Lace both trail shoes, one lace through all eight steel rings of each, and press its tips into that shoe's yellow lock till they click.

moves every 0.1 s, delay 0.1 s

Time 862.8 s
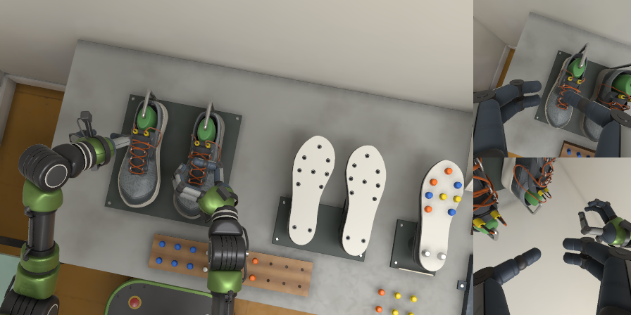C582 R475801287434514574431449449030t500476630i512523631m488523631e489794151 L422800305495587548600506500030t500524629i512477631m488477631e388789202

R548475467499490479500 L493496491521521512500
R548475467500490479500 L492496492520521512500
R549475467499490479500 L492496492520522513500
R549476467499490480500 L491496492520522513500
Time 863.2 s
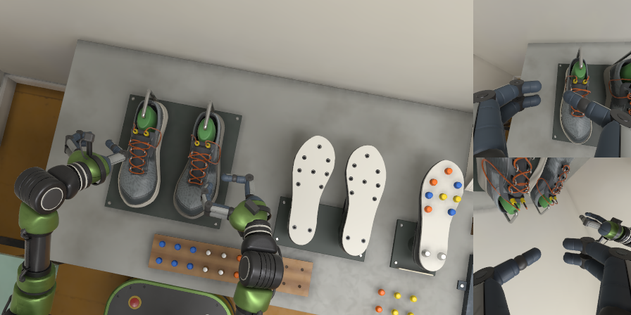C582 R492793276431530566427466440030t500476630i512523631m488523631e489794151 L420798303498572569595523478030t500524629i512477631m488477631e385791192

R547476468499491480500 L491496492520521514500
R545477470499491481500 L491496492520521514500
R540479474499492483500 L491495492520521515500
R533484478499493486500 L491495491520521515500
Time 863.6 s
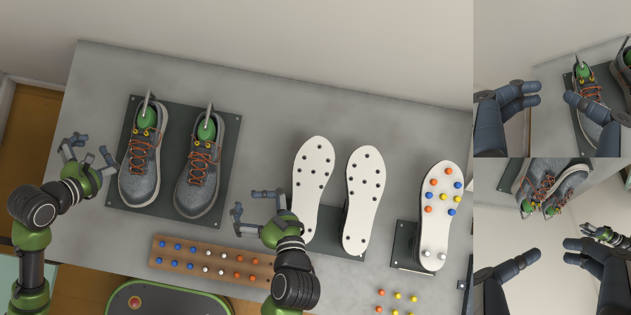C582 R508785266434547558428482433030t500476630i512523631m488523631e492794156 L417796301507555583581545464030t500524629i512477631m488477631e382793182

R522489485500496490500 L491495492520520516500
R511494491500498495500 L491496492520520516500
L490495492520520516500
L490495492519520517500
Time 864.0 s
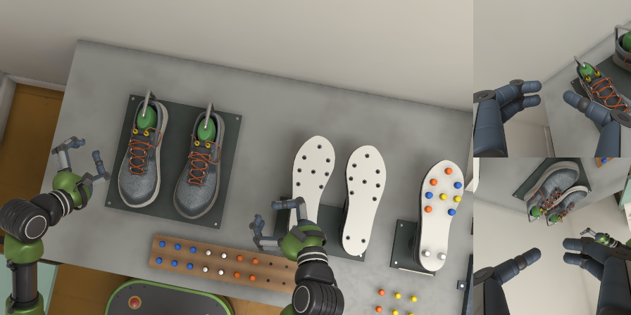C582 R516782261436554555430490429030t500476630i512523631m488523631e494793158 L415794298520537591561568459030t500524629i512477631m488477631e381794174

L490495493519520517500
L490495493519520518500
L490495493519520518500
L490494493519519518500
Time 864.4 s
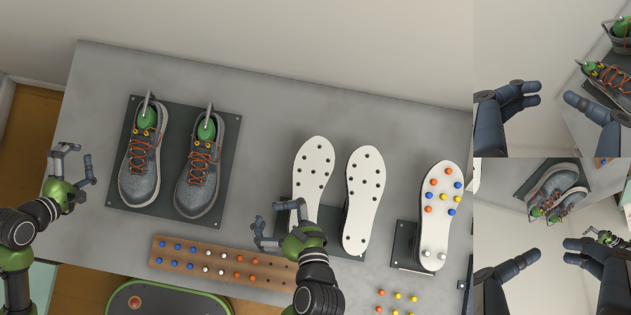C582 R516782261436554555430490429030t500476630i512523631m488523631e494793158 L412793296536522591535587465030t500524629i512477631m488477631e380794170

L491494493519519518500
L490494493519518519500
L491494493518518520500
L491494494518518520500
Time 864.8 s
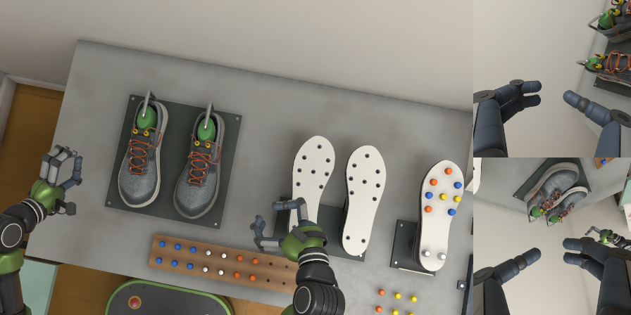C582 R516782261436554555430490429030t500476630i512523631m488523631e494793158 L409790294552512585508598481030t500524629i512477631m488477631e380794168

L491494494518518520500
L491494494518518520500
L491494494518518520500
L491494494517518521500
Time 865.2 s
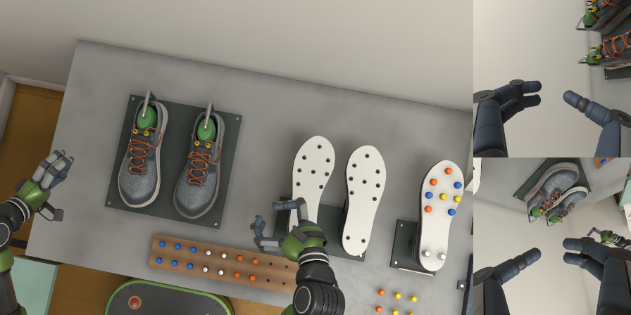C582 R516782261436554555430490429030t500476630i512523631m488523631e494793158 L406789292566510574482598503030t500524629i512477631m488477631e381794169

L492494494517517521500
L492494494517517522500
L492494494517517522500
L492494495517517522500
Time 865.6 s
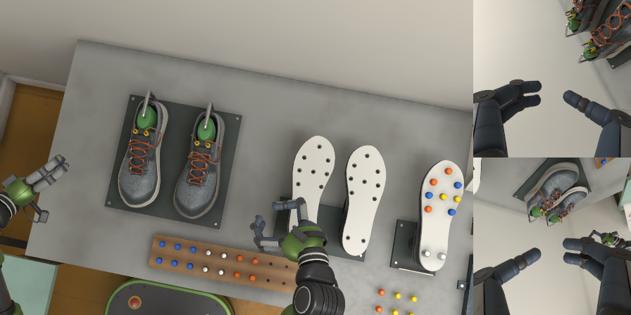C582 R516782261436554555430490429030t500476630i512523631m488523631e494793158 L404787290577515561461588527030t500524629i512477631m488477631e380794171

L493494495517517522500
L493494495517517522500
L494494495516516522500
L493493495516516523500
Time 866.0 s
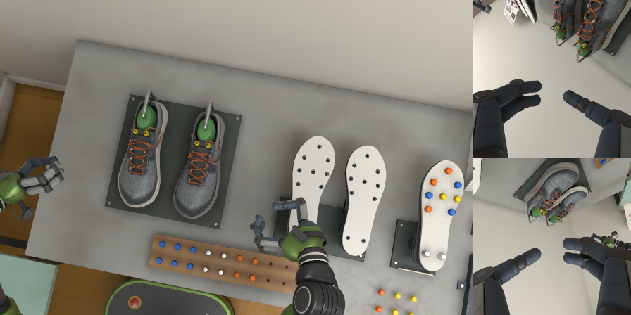C582 R516782261436554555430490429030t500476630i512523631m488523631e494793158 L401785288583526549448567552030t500524629i512477631m488477631e380794174

L494493495516516523500
L494494494516516523500
L494494494516516523500
L494493494516516524500
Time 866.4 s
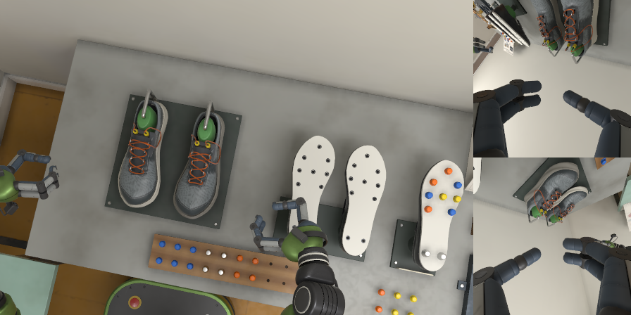C582 R516782261436554555430490429030t500476630i512523631m488523631e494793158 L399784286582541539445541573030t500524629i512477631m488477631e379794177

L494493495515515524500
L495494495515515524500
L496496496512511518500
L497497497507507510500
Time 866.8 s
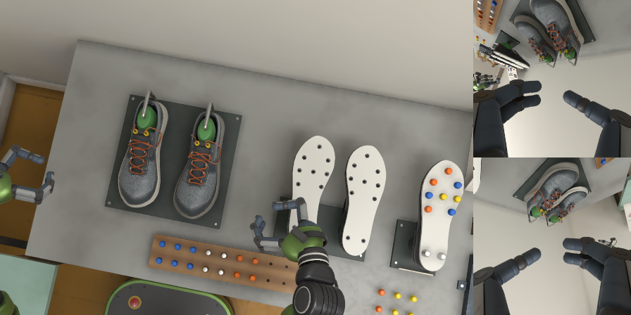C582 R516782261436554555430490429030t500476630i512523631m488523631e494793158 L397782284574558533452511587030t500524629i512477631m488477631e379793179

hold
hold
hold
hold
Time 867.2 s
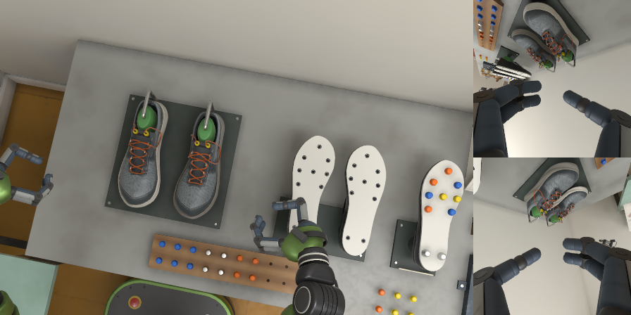C582 R516782261436554555430490429030t500476630i512523631m488523631e494793158 L397782284572561533455505589030t500524629i512477631m488477631e379793179

hold
hold
hold
hold
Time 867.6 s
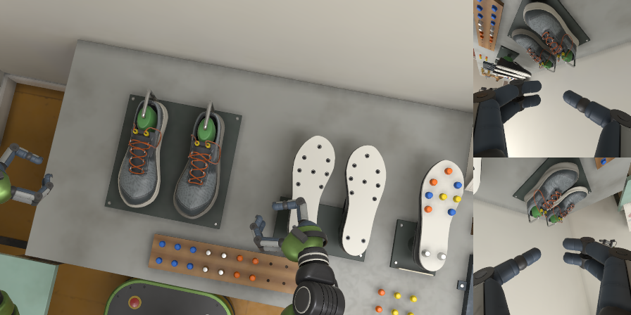C582 R516782261436554555430490429030t500476630i512523631m488523631e494793158 L397782284572561533455505589030t500524629i512477631m488477631e379793179

hold
hold
hold
hold
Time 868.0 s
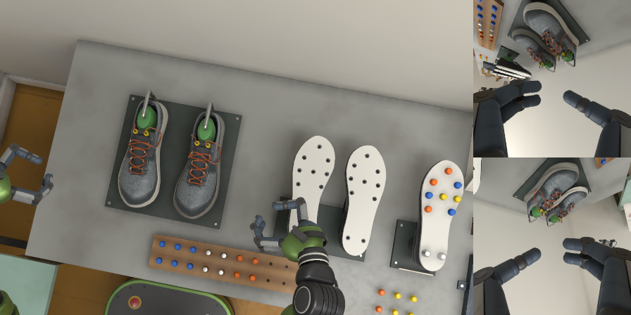C582 R516782261436554555430490429030t500476630i512523631m488523631e494793158 L397782284572561533455505589030t500524629i512477631m488477631e379793179

done
